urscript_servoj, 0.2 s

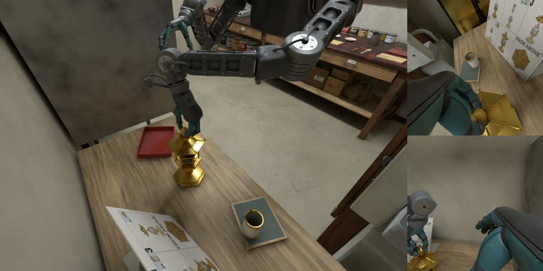R joints 14 28 -17 137 28 -73 55, 488 -94 425, 25 60 -76, 96 -8 26, 96, tips 15 -12 123, 21 106 124, 4 106 125, -13 107 122. L joints 70 20 -74 64 56 -108 144, 626 176 255, 8 -25 -97, 25 -93 26, 21, tips 14 -28 124, 24 -65 125, 6 -65 125, -10 -43 56. Torso joints 530. Camera 847 652 690, -40 -63 -66, -84 55 -2
servoj([0.2428, 0.4833, -0.2922, 2.3946, 0.4969, -1.2707, 0.9562]) # right
rq_move(0) # right
set_thumb([0.015, -0.012, 0.123]) # right
set_index([0.021, 0.106, 0.124]) # right
set_middle([0.004, 0.106, 0.125]) # right
set_ring([-0.013, 0.107, 0.122]) # right
servoj([1.2212, 0.3498, -1.2835, 1.1105, 0.9789, -1.8768, 2.5220]) # left
rq_move(198) # left
set_thumb([0.014, -0.028, 0.124]) # left
set_index([0.024, -0.065, 0.125]) # left
set_middle([0.006, -0.065, 0.125]) # left
set_ring([-0.010, -0.043, 0.056]) # left
set_torso([0.530])

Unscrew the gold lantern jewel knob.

servoj([0.2437, 0.4828, -0.2923, 2.3937, 0.4975, -1.2700, 0.9560]) # right
servoj([1.2019, 0.2732, -1.1897, 0.9671, 1.0049, -1.9585, 2.8256]) # left
rq_move(237) # left
set_thumb([0.019, -0.041, 0.121]) # left
set_index([0.023, -0.061, 0.124]) # left
set_middle([0.006, -0.058, 0.123]) # left
set_ring([-0.010, -0.042, 0.056]) # left
